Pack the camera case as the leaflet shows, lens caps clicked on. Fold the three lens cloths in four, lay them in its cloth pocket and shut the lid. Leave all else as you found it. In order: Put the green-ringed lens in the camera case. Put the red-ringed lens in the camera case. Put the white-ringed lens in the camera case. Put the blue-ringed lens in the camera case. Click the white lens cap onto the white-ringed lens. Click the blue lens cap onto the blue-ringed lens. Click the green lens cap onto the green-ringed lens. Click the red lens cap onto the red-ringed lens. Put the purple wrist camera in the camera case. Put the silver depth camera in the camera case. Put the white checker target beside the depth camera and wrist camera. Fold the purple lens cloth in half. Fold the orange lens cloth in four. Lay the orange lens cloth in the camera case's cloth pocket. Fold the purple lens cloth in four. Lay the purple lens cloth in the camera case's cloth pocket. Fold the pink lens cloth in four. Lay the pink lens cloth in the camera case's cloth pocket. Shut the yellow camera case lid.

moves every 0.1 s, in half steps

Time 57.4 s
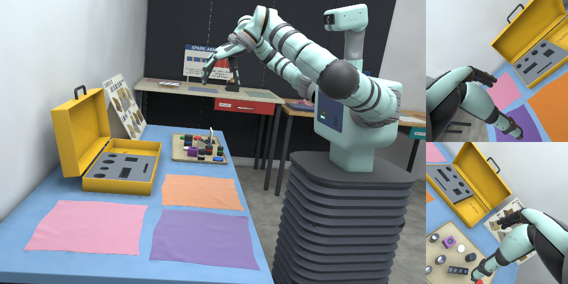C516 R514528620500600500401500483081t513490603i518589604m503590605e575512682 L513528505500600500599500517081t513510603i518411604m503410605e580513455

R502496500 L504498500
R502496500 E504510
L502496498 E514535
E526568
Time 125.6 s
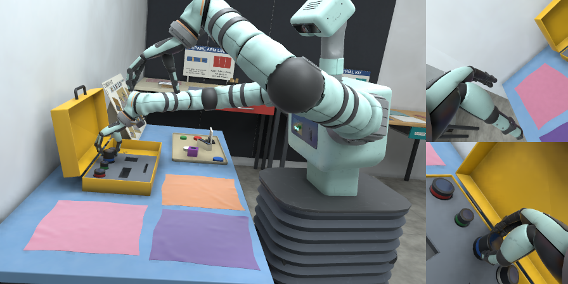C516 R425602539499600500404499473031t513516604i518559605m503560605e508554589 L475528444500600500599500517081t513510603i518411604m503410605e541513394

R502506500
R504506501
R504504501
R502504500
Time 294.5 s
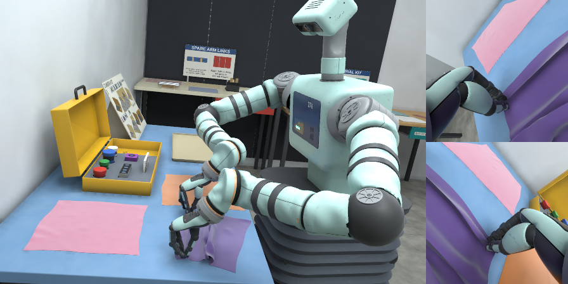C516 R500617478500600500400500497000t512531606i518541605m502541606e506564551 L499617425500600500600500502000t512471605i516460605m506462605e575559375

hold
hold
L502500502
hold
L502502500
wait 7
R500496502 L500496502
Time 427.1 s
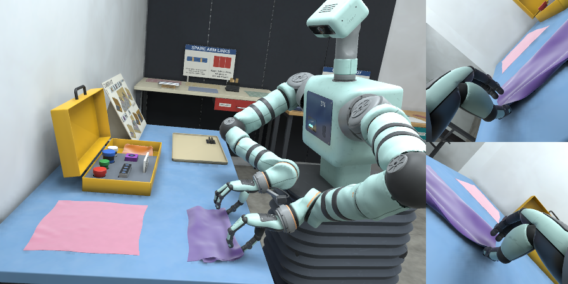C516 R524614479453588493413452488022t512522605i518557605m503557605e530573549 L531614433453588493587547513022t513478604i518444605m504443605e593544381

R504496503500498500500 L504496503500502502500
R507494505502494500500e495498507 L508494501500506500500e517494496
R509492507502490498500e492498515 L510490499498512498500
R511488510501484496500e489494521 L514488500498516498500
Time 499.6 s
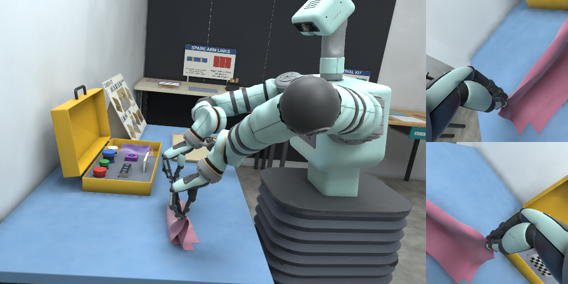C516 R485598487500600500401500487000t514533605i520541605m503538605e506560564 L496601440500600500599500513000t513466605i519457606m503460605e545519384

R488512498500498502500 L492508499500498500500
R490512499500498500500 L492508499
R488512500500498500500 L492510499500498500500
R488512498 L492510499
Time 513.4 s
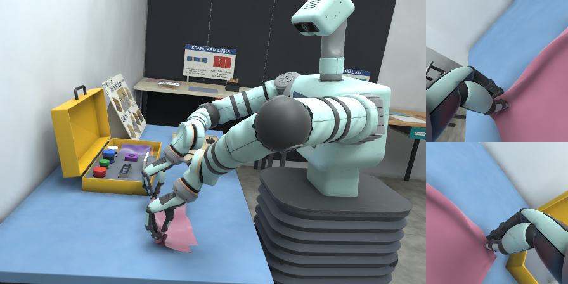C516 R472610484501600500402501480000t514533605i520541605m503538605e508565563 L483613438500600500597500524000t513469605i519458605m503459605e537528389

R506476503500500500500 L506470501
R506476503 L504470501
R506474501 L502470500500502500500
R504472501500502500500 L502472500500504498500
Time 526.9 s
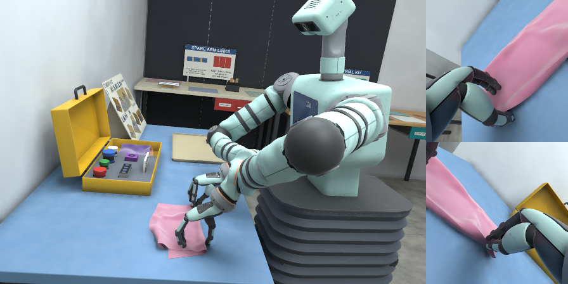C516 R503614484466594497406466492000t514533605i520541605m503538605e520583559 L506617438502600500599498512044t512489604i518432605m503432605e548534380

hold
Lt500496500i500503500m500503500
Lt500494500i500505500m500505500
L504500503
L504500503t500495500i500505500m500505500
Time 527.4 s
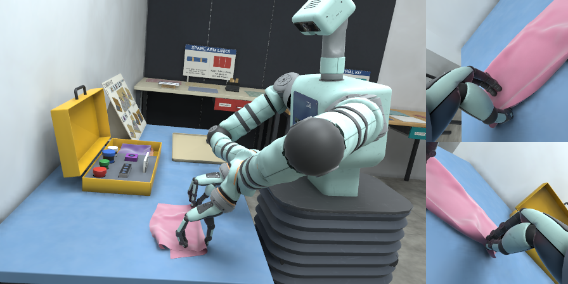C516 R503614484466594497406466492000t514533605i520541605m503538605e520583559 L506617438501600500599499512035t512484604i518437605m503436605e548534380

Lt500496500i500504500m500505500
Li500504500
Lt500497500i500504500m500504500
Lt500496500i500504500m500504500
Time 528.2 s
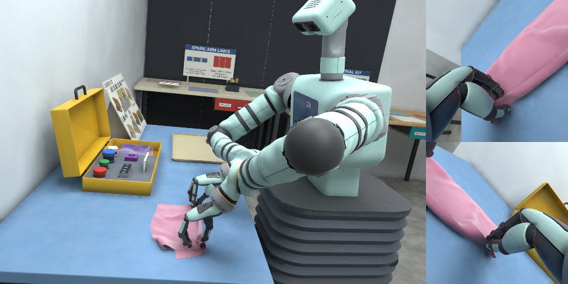C516 R503614484466594497406466492000t514533605i520541605m503538605e520583559 L506617438501600500599499512017t513476604i518446605m503447605e548534380

Lt500496500i500504500m500504500
L504502503t500496500i500504500m500504500
Lt500496500i500504500m500504500
L504500503t500495500i500504500m500504500
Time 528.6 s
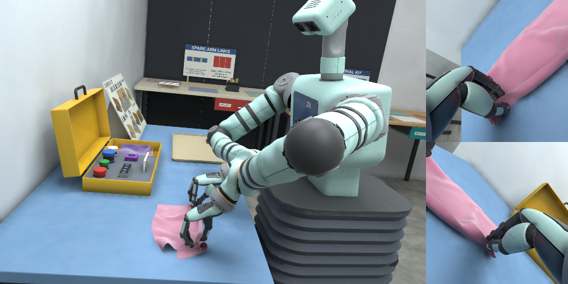C516 R503614484466594497406466492000t514533605i520541605m503538605e520583559 L506617438501600500599499512010t513473605i518450605m503451605e548534380

Lt500495500i500504500m500504500
Lt500494500i500505500m500504500
Lt500494499i500505500m500504500
Lt500493499i500506500m500505500
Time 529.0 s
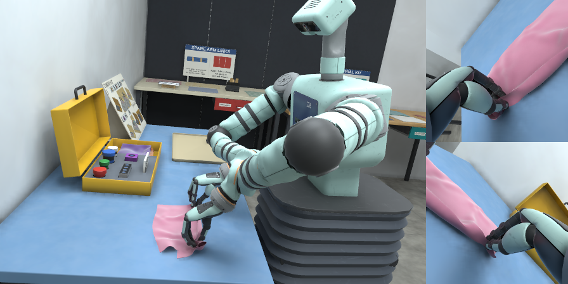C516 R503614484466594497406466492000t514533605i520541605m503538605e520583559 L506617438501600500599499512001t513468605i518453606m503456605e548534380

Lt500493499i500506499m500505500
L504500501t500494500i500508498m500505500
Lt500495499i499505499m500502499
Lt501489496i499508497m501504498
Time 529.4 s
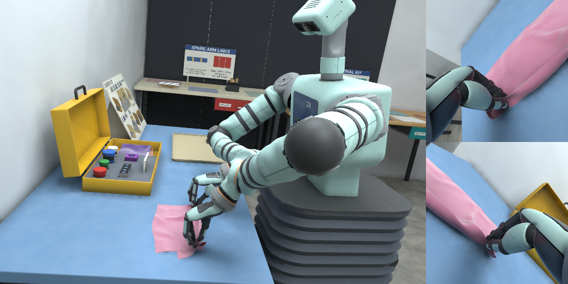C516 R503614484466594497406466492000t514533605i520541605m503538605e520583559 L506617438501600500599499512000t513468606i518456606m503457606e548534380

Lt501484494i498512496m501507497
Lt501482494
Li499511496
L502500502
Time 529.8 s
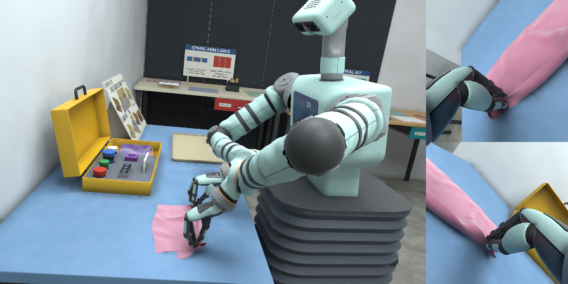C516 R503614484466594497406466492000t514533605i520541605m503538605e520583559 L506617438502600500599498512000t513468606i519457606m504458606e548534380

Li498512495
Lm500507496
Lt501481493
L502500500i499512495
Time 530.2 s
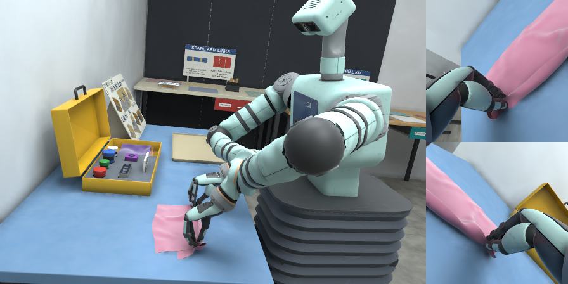C516 R503614484466594497406466492000t514533605i520541605m503538605e520583559 L506617438502600500599498512000t512468606i517456606m503458606e548534380

hold
hold
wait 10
R498494502500500498500 L500494500
R496492501501500496500 L498490500
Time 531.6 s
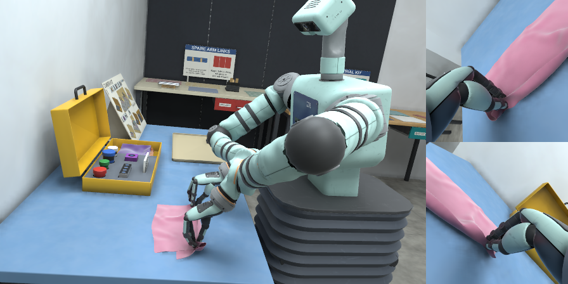C516 R502614484467594497406466492000t514533605i520541605m503538605e520583559 L506617438502600500599498513000t512468606i517456606m503458606e549534380

R494488499501500494500 L494486501
R492484499501500492500 L492480501500502500500
R488480500501500490500 L488476500
R484476502502500488500 L486472500500502502500
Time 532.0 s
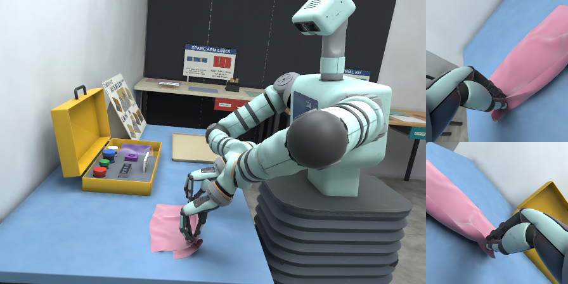C516 R500611483472596498404472491000t514533605i520541605m503538605e518582559 L504613438502600500599498512000t512468606i517456606m503458606e549531380

R484476500500500488500 L486470498
R484476500500500488500 L488472498
R484476500502500488500e484480496 L486472500500502500500
R484476500502500488500e484478496 L484472500
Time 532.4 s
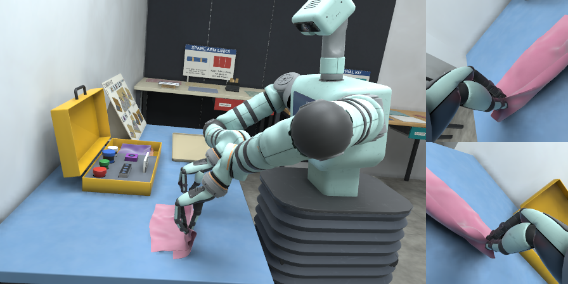C516 R496607483482598499402482491000t514533605i520541605m503538605e516578559 L500608437501600500599499510000t512468606i517456606m503458606e550527379

R482476500502500488500 L484474500500502502500
R482476500500500488500 L482474500
R482478500499500492500 L482476500
R482478500501500496500 L482476500
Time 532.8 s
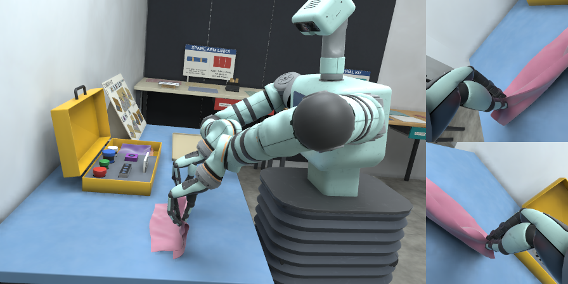C516 R492602482491600499401490491000t514533605i520541605m503538605e513574558 L496603436500600500600500509000t512468606i517456606m503458606e550524379

R480478499 L480476499
R478478499500500498500 L478476499
R478478499 L478478499
R478480501500500498500 L478480499
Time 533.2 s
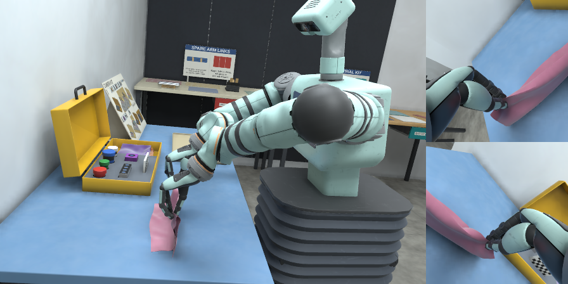C516 R486598482493600500401493491000t514533605i520541605m503538605e511571557 L490598436501600500600499509000t512468606i517456606m503458606e549521380

R478478501 L478480499
R478478501500500498500 L478478499e491488509
R478480501 L478478499e493484507
R478478499498500498500 L478480501
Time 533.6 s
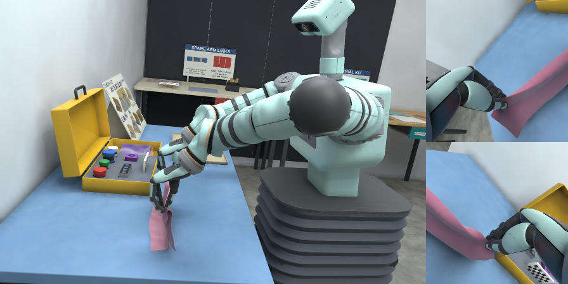C516 R481593481494600500401494491000t514533605i520541605m503538605e509568557 L485594435500600500600499509000t512468606i517456606m503458606e548519382

R478478499 L478478501
R478482501500500498500 L478480499
R478478501500500498500 L478478499
R478478499500500498500 L478478499
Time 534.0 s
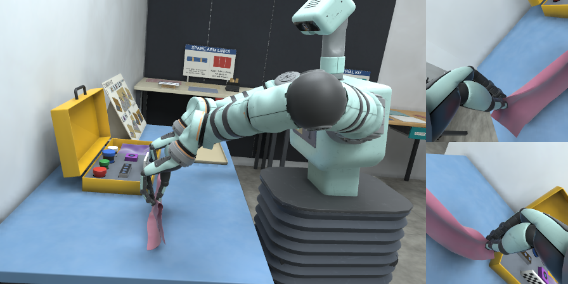C516 R475590481497600500400497491000t514533605i520542605m503538605e508564556 L479590435501600500600499509000t512468606i517456606m503458606e547517383

R478480499 L478480499
R478478501500500498500 L478480499
R478478501 L478478499
R478480499498500498500 L478478501
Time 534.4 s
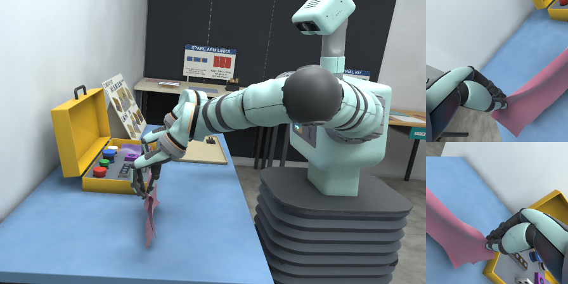C516 R470586480498600500400498491000t514533605i520542605m503538605e507560555 L474586434501600500600499509000t512468606i517456606m503458606e545515385

R482480500 L482482502
R486484502 L486484500
R490488503500500500500 L490486501
R494490501 L494490501
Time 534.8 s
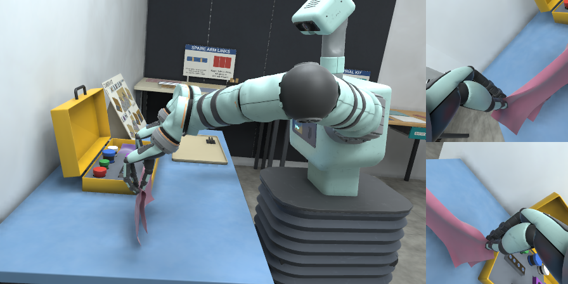C516 R466583480499600500400499491000t514533605i520542605m503538605e506558554 L470583434501600500600499509000t512468606i517456606m503458606e544514386

R498492502 L498494502
hold
hold
hold
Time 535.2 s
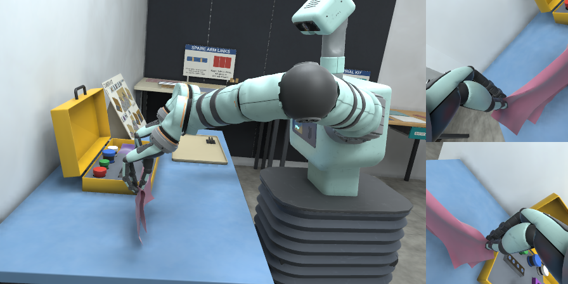C516 R466583480499600500400499491000t514533605i520542605m503538605e506558553 L470583434500600500600500509000t512468606i517456606m503458606e544514386

hold
R502498502500500498500
hold
hold
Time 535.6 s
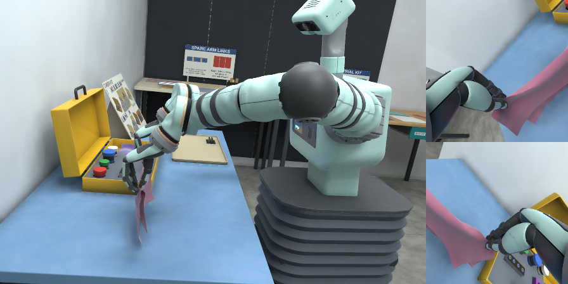C516 R466583480500600500400500491000t514533605i520542605m503538605e506557553 L470583434500600500600500509000t511468606i517456606m503458606e544514386

hold
R504496503
hold
hold
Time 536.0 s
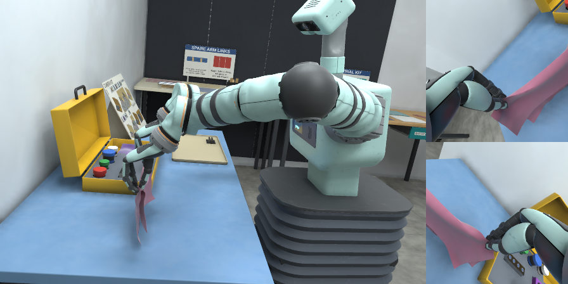C516 R466583480500600500400500491000t514533605i520542605m503538605e506557553 L470583434500600500600500509000t511468606i517456606m503458606e544514386

hold
R502496502
hold
hold
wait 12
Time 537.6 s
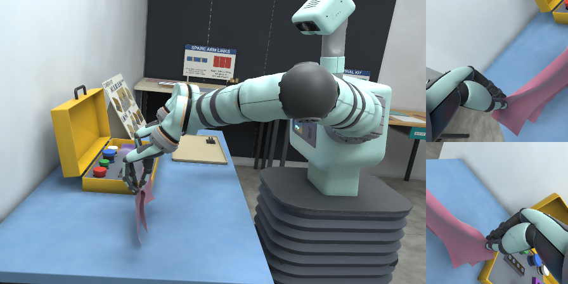C516 R466583480500600500400500491000t514533605i520542605m503538605e506557553 L470583434500600500600500509000t511468606i517456606m503458606e544514386

hold
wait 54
R498496502 L498494502
R494496501 L492494501
R490494501 L488494500
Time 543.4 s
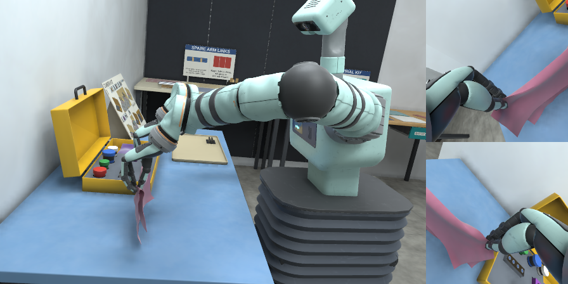C516 R465583480500600500400500491000t514533605i520542605m503538605e505557553 L469583434500600500600500509000t511468606i517456606m503458606e543514386

R484494502 L484494502498502500500
R480494501500502500500 L480492501
R478494499 L478492501500500502500
R484496500 L484494500
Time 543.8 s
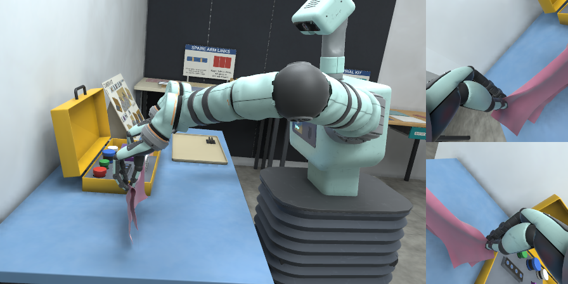C516 R460582480501600500400501492000t514533605i520542605m503538605e505555551 L464582433500600500600500509000t511468606i517456606m503458606e541515388

R496500501500500502500 L494498501500502502500
R510506503499500504500 L508504503499502504500
R520510505499500504500 L520510503499500506500
R525512506499500506500 L526514504499500506500
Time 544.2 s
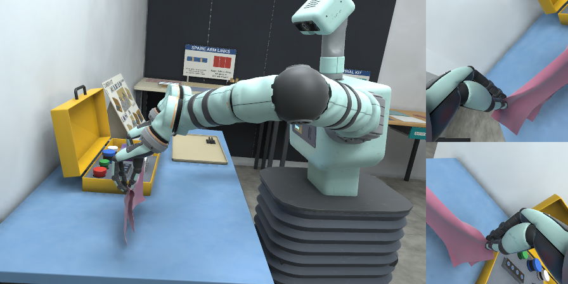C516 R460584480499600500400499492000t514533605i520542605m503538605e505557552 L464583433498600500600502508000t511468606i517456606m503458606e542516387

R528512504 L526514504499500504500e505504495
R528514504499500504500 L527512506499500504500
R525514506499500506500 L527512506499500506500
R527512506 L528512504
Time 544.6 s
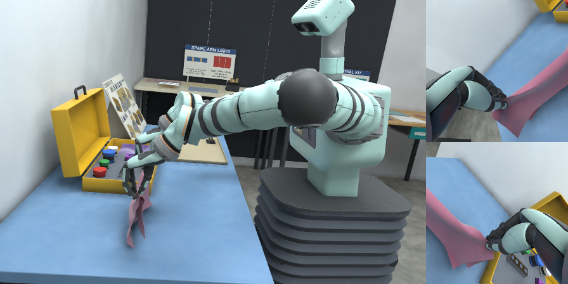C516 R466588480494600500401494492000t514533605i520541605m503538605e507562554 L470587434493600499599507508000t511468606i517456606m503458606e544517385

R530510504499500504500 L530512504499500504500
R530512504499500506500e505508509 L529512506499500504500
R527512506e505508509 L527512506499500504500
R527512506499500504500 L528512504499500504500
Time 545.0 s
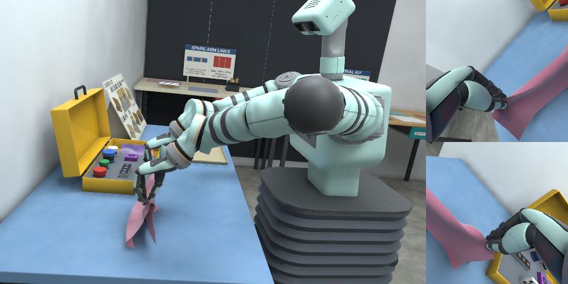C516 R472590481491600499401491492000t514533605i520541605m503538605e508564556 L475590434491600499599509508000t511468606i517456606m503458606e547519383

R530512504499500504500 L528512504499500506500
R528510504499500504500 L528512504499500506500
R528512504499500504500 L528512504499500504500
R528514504499500506500 L528512504499500504500
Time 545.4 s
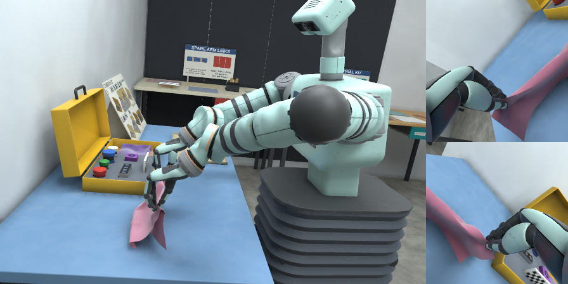C516 R478594481487599499401487492000t514533605i520541605m503538605e510568557 L482594435486599499599514508000t511468606i517456606m503458606e549522380

R528514504499500506500 L527512506499500506500
R527514506501500506500 L527514506499500506500
R527514506501500506500 L527516506499500506500
R528516504499500506500 L526516504499500508500
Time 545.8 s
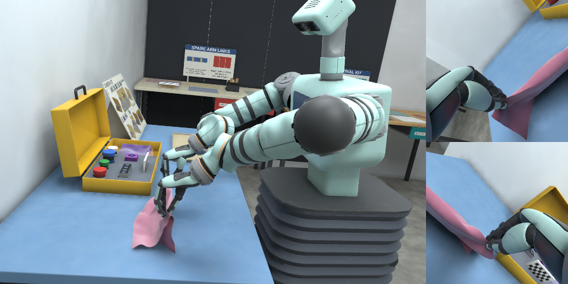C516 R484598482482598499402482492000t514533605i520541605m503538605e512573558 L488598435482598498598518508000t511468606i517456606m503458606e551526379

R526514504499500506500 L526516504499500508500
R526514504499500506500e506512503 L528516504499500506500
R528516504499500508500e506512503 L528516504499500506500e502516498
R525516506499500508500 L526514504499500508500e502516498
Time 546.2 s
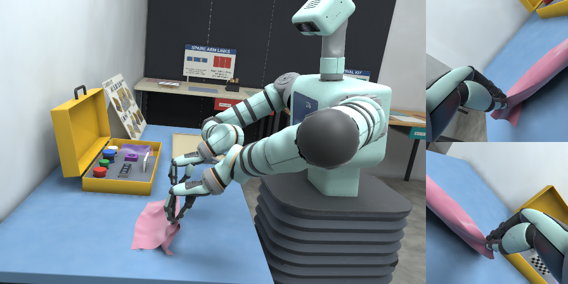C516 R489602482477597498403477492000t514533605i520541605m503538605e514576559 L493602435476597498597524508000t511468606i517456606m503458606e552530377

R525514506499500506500 L525514506499500508500
R528514504499500506500 L525514506499500506500
R528514504499500508500 L527514506499500506500
R528514504499500508500 L528514504499500508500
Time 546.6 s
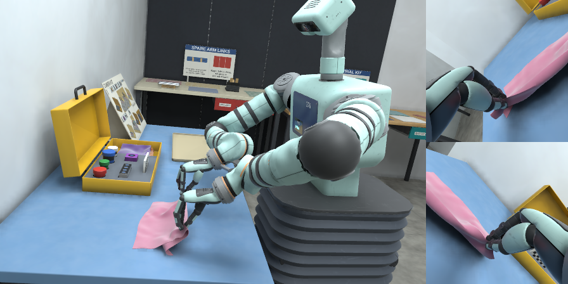C516 R494605483472596498404472492000t514533605i520541605m503538605e518581559 L498605436472596498596528508000t511468606i517456606m503458606e554535377

R528512504499500510500 L528514504499500510500
R529512506501500510500 L529512506498500512500
R530512504501500510500 L530512504499500510500
R530512504499500510500e512514498 L530512504499500510500
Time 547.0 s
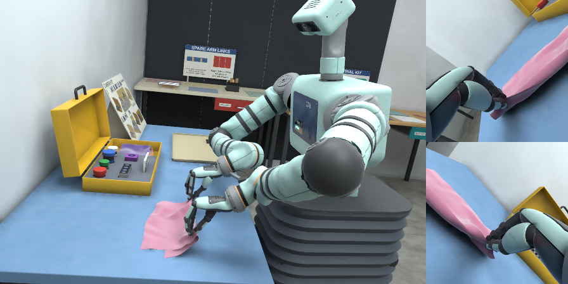C516 R501609483464593497407464492000t514533605i520541605m503538605e522586559 L504609437464593497593536508000t511468606i517456606m503458606e556541376

R529512506499500510500e512512500 L530512504499500510500
R529512506499500510500 L530512504499500510500
R530510504499500510500 L529510506499500510500e506526501
R526508504499500508500e524524499 L525510506499500510500e504522503
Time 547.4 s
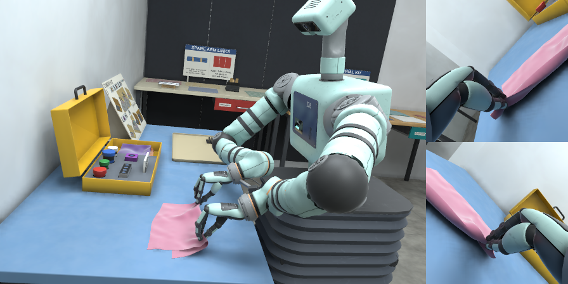C516 R507612484457590496410457492000t514533605i520541605m503538605e526590559 L510612437457590496590544508000t511468606i517457606m503458606e558547375

R520506503499500508500e526522502 L520508503499500508500
R516506504499500506500e518516500 L516504502499500506500
R512504504499500504500e514512500 L514502504
Re508506499 L506500503500500502500
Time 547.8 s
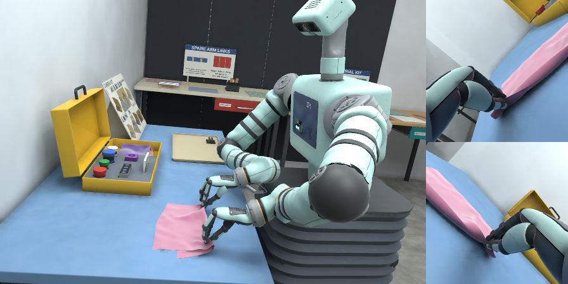C516 R510614484453588496412453492000t514533605i520541605m503538605e530594559 L514614437453588496588548507000t511468606i517457606m503458606e560551376

L502498502
R502498502
hold
Ri497491496 Lt502482494i500512495m501506497
Rt500511496i498496498m500501499 Lt502489496i501507497m501501498
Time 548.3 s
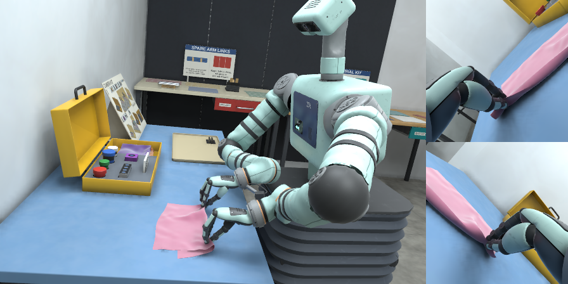C516 R510614484453588496412453492000t513533605i519542605m503538605e531594559 L514614437452588496587548508000t512468606i518457606m503458606e560551376

Rt499498498i498506500m500511500 Lt501501499i501495500m501492500
Rt499489499i499514501m500517500 Lt501509499i500486501m501487500
Rt500487500i499514500m500514500 Lt500511499i499486500m500487500
Rm500510500
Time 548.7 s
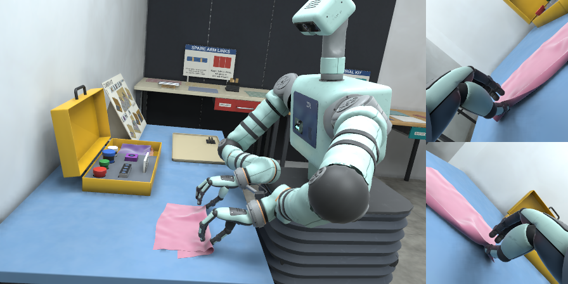C516 R510614484453588496412453492018t513524604i518555606m503554605e531594559 L514614437452588496587548508018t513475605i518445606m503445606e560551376

Rt500496500i499504499m500504500 Li500497499m500497500
hold
hold
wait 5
R505496505500496500500 L506494501500504500500
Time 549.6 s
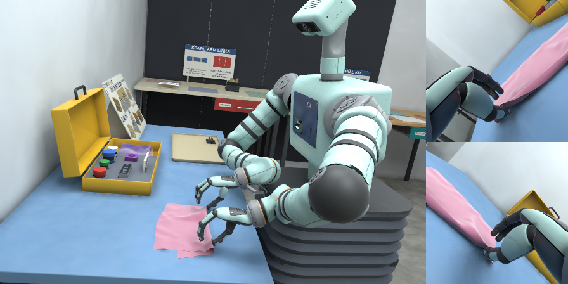C516 R510614484453588496412453492022t513522604i517557605m503556605e531594559 L514614437452588496587548508022t512478604i518443605m503443606e560551376

R509492507500492500500 L510492499500508498500
R511490510500488498500 L512490500501514496500
R511488510501484496500 L514488498499518496500
R507486509503476494500e454456526 L509484495497524494500
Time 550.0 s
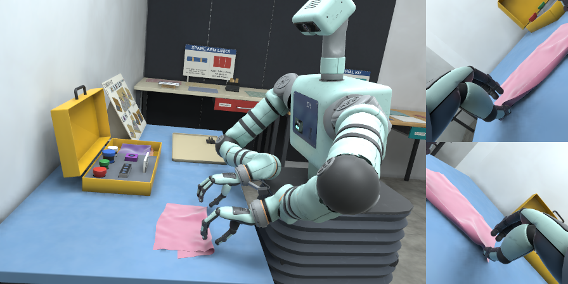C516 R512612485455589492413454484022t513522604i517557605m503556605e527591563 L516612437454589500589546499022t512478604i518443605m504443606e562545373

R501484510505468493500e437434530 L501482494497530490500
R495482509508466489500e437422532 L497482494496534487500
R495482509508466489500e441416530 L497480494495534489500
R495480509508466489500e448410529 L497480494495534489500
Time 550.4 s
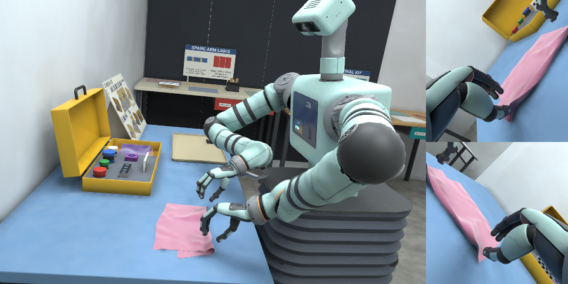C516 R512609487464592486417461460022t513522604i517557605m503557605e514575570 L516609435462592508589538475022t512478604i518443605m504443606e567530370

R495480509508466489500e457410531 L497482494496534487500
R495480507506466489500e465410532 L495480493496534487500
R495482507508466489500e474412531 L495480493495534489500
R493482509508466489500e482416532 L497482495495534489500
